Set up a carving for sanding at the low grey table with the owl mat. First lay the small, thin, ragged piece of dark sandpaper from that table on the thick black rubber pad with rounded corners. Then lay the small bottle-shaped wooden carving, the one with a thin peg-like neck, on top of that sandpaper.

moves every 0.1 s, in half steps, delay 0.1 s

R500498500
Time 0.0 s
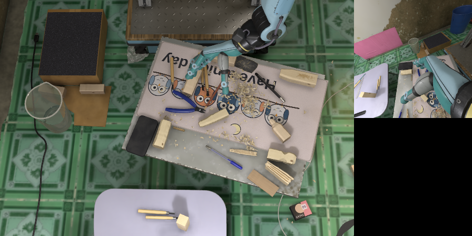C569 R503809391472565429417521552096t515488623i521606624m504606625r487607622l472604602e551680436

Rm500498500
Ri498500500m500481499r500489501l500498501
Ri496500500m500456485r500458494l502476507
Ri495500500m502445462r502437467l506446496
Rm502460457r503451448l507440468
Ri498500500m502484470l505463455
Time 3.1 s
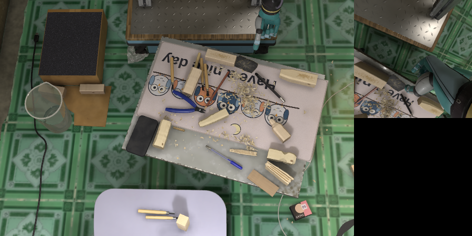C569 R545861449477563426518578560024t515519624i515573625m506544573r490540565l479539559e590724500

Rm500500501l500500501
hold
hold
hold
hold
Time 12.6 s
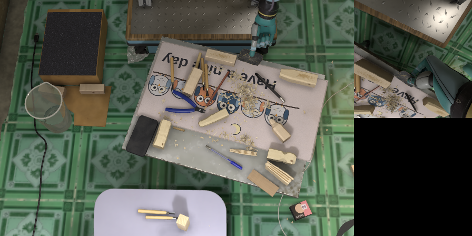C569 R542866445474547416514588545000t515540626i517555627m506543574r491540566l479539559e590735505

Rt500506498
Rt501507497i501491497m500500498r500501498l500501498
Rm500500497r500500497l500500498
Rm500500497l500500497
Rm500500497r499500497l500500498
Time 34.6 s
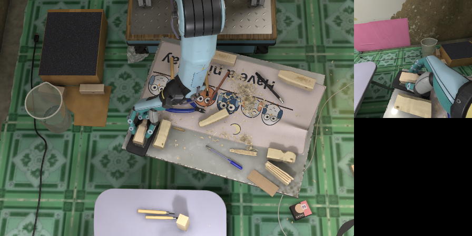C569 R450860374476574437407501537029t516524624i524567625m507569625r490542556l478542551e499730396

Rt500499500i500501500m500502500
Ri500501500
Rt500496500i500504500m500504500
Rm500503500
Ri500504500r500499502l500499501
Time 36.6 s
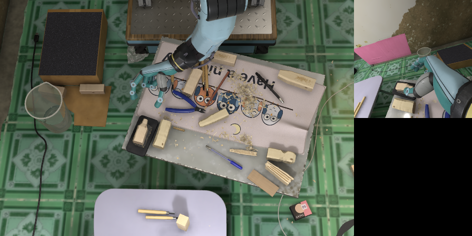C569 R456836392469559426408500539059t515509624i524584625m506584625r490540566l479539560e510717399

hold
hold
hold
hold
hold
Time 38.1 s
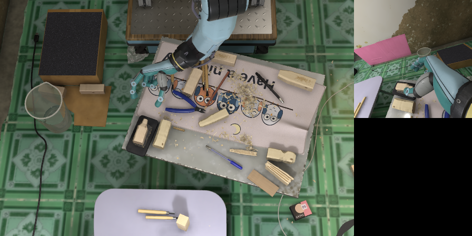C569 R457836392469559426408500539059t515509624i524584625m506584625r490540566l479539560e510717399

done
